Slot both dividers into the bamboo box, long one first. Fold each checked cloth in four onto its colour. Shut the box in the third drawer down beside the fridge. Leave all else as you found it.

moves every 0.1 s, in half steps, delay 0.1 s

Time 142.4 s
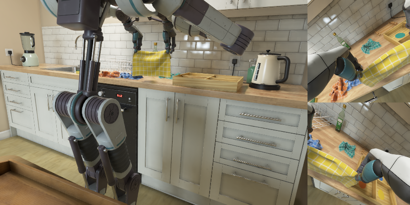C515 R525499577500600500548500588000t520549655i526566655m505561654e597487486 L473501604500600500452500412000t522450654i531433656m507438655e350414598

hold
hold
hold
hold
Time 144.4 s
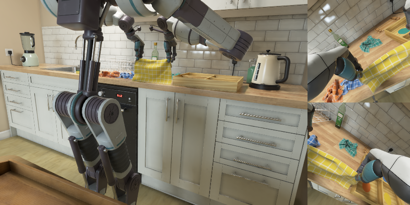C515 R529515586500600500548500588000t520549655i526566655m505561654e595493483 L477515612500600500452500412000t522450654i531433656m507438655e355420602

R514526522505500497500 L513526525504500495500e513516507
R512524523507500496500 L512526523506500495500
R513522525511500495500 L512524523509500495500
R512526523511500495500 L512526523511500495500
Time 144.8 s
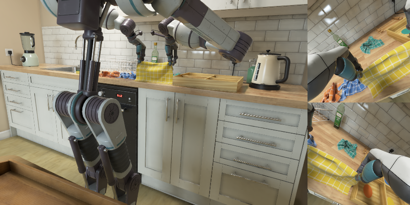C515 R531519591502600504548496588000t520549655i526566655m505561654e594494482 L479520617502600504452504412000t522450654i531433656m507438655e357422603

R514526522511500495500 L515526524511500495500
R514524522511500495500e501506493 L513524525511500495500
R514524522511500495500 L513526525511500495500
R514524522511500495500 L512524523511500495500e513520507
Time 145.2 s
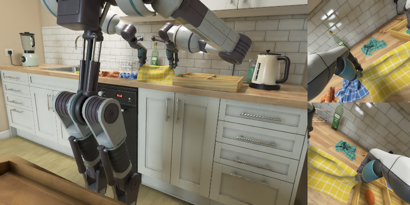C515 R534525596506599511547487587000t520549655i526566655m505561654e594497481 L482526623506599511452512413000t522450654i531433656m507438655e360428605

R514524522511500495500 L512524523511500495500e513518507
R514526522511500495500 L515524524510500493500e512522505
R511528521511500495500 L514528522510502493500
R512524523511500495500 L513524525511502495500
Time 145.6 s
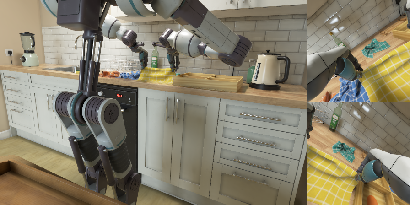C515 R537530601510598518547479586000t520549655i526566655m505561654e593499479 L486531628510598518453521414000t522450654i531433656m507438655e363432606

R512526523511500495500 L510528524511500495500
R512524523511500495500 L513526525511500495500
R514526522511500495500 L513526525511500495500
R514524522511500495500 L514524522511500495500e516524505
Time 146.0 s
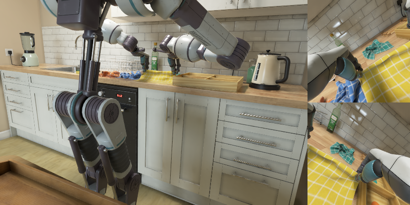C515 R540535607514596525546471584000t520549655i526566655m505561654e591502478 L488537634514596525454529416000t522450654i531433656m507438655e365438607

R513528520507500496500 L513526520509500495500e517520507
R512530519505500497500 L512530519e516522505
R510530515 L507532519e515520503
R507524514499500503500 L508528516498500501500e515510503
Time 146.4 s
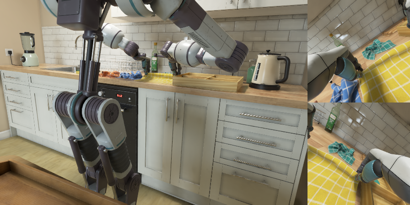C515 R543542611517594529545466583000t521549655i526566655m505561654e590505478 L491543639516594529455533417000t522450654i531433656m507438655e369443609

R505522509490500507500 L505524509489500505500e518498504
R502516504482500509500 L502518504482500509500e518482504
R501510502479500511500 L500510504477500512500e518472504
R500512500476500515500 L498512501475500513500e515482503
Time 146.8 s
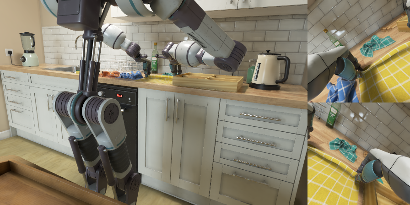C515 R544546613512597521547476585000t520549655i526566655m505561654e589505480 L492548640511597521453524415000t522450654i531433656m507438655e372443609

R500514500476500515500 L500512500475498513500e511496503
R501508502478500514500 L501508502477498512500e514494502
R500508500482500509500 L500508500482500509500
R500506500489500505500 L501506502489500505500
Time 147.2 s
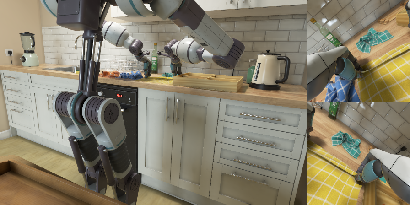C515 R543548612502600504548495588000t520549655i526566655m505561654e588502485 L492550639502600503452504412000t522450654i531433656m507438655e375440610

R500508500495500503500 L499508498494500505500
hold
R502504499 L498506501500500500500
hold
